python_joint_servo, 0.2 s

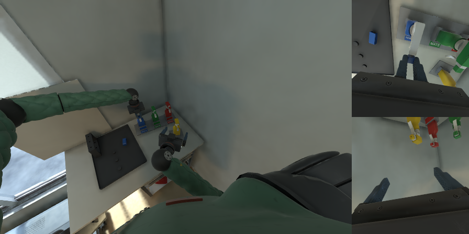R joints -6 13 -44 140 -63 -96 54, 491 -130 348, 77 -52 -36, 56 83 0, 110. L joints 82 29 -107 90 84 -69 -109, 795 76 214, -4 -1 -100, 15 -99 0, 15. Torso joints 944. Base. Camera 135 -21 901, 63 -19 -75, -29 -96 0
right.servo_j([-0.113, 0.224, -0.760, 2.438, -1.100, -1.675, 0.944])
right.gripper.move(0.110)
left.servo_j([1.425, 0.507, -1.871, 1.564, 1.472, -1.208, -1.898])
left.gripper.move(0.015)
torso.move(0.944)
base.move(0.000, 0.000, 0.000)

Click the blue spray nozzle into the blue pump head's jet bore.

right.servo_j([-0.115, 0.226, -0.761, 2.437, -1.101, -1.673, 0.947])
left.servo_j([1.435, 0.512, -1.894, 1.600, 1.428, -1.182, -1.852])
left.gripper.move(0.030)
torso.move(0.945)
